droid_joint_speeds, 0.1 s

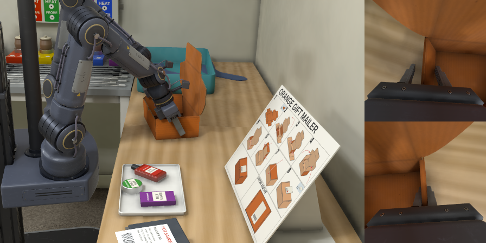R joints -31 17 -9 120 -48 33 55, 452 -119 28, 46 1 -89, 2 -100 0, 9. L joints -58 21 -36 119 -35 29 50, 447 98 33, 47 0 -88, 2 -100 1, 52. Torso joints 342. Base. Camera 83 -1623 677, 22 90 -37, 97 -23 3

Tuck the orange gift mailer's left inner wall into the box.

[0.00, 0.00, 0.00, 0.00, 0.00, 0.00, 0.00, 1.00, 0.00, 0.00, 0.00, 0.00, 0.00, 0.00, 0.00, 0.67, 0.000, 0.000, 0.000, 0.00]
